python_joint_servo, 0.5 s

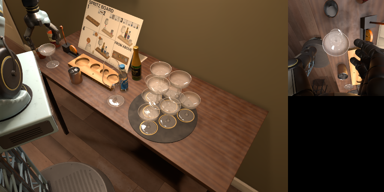R joints -65 39 11 112 -13 32 76, 229 586 155, 0 -1 -100, 99 17 0, 111, tips 0 -67 176, 30 56 178, 0 67 178, -30 56 178. Torso joints 605. Base. Camera 223 -586 832, 32 61 -72, 89 -46 0
arm.servo_j([-1.139, 0.678, 0.191, 1.946, -0.232, 0.551, 1.320])
arm.gripper.move(0.111)
arm.move_thumb(0.000, -0.067, 0.176)
arm.move_index(0.030, 0.056, 0.178)
arm.move_middle(0.000, 0.067, 0.178)
arm.move_ring(-0.030, 0.056, 0.178)
torso.move(0.605)
base.move(0.000, 0.000, 0.000)

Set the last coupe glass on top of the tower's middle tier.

arm.servo_j([-1.147, 0.690, 0.190, 1.938, -0.232, 0.542, 1.326])
